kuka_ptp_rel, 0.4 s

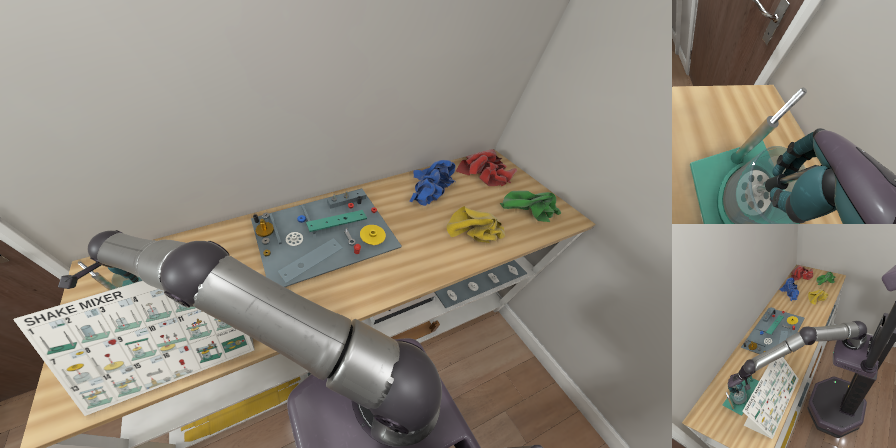R joints -45 73 -5 38 -6 33 17, 625 532 127, -1 0 -100, 85 53 -1, 11, tips 15 33 124, 24 59 125, 7 59 125, -10 43 56, -22 42 51. Torso joints 810. Base. Camera 16 128 832, 61 -25 -75, -37 -93 0

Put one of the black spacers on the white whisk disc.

PTP_REL {A1 0.07, A2 -3.16, A3 0.30, A4 0.57, A5 0.09, A6 2.54, A7 -0.60}
GRIP(18.2)
SET_thumb({thumb_x 0.0, thumb_y -2.4, thumb_z 0.1})
SET_index({index_x 0.2, index_y 3.6, index_z -0.2})
SET_middle({middle_x -0.2, middle_y 4.6, middle_z 0.1})
SET_ring({ring_x 0.1, ring_y -1.3, ring_z 2.1})
SET_little({little_x -0.3, little_y -1.0, little_z 2.1})
